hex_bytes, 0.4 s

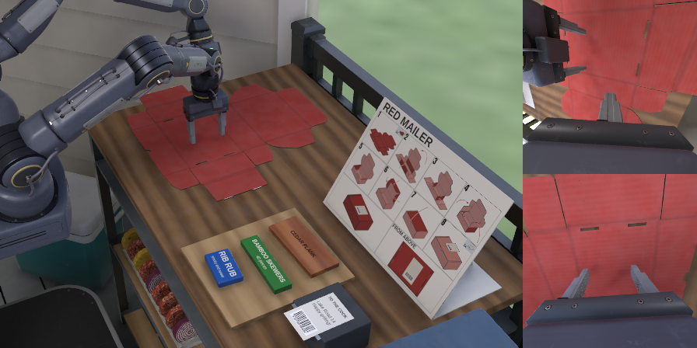R -140 1154 1625, 0 100 -1, -88 -1 -48, 76. L -132 1087 1765, 21 91 -35, -44 41 80, 0. Base. Camera 2043, 0 62 78, 100 -1 0

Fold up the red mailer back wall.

7EE82C8DC8057FF7F24F38017FF7FF800800800FEF800800800
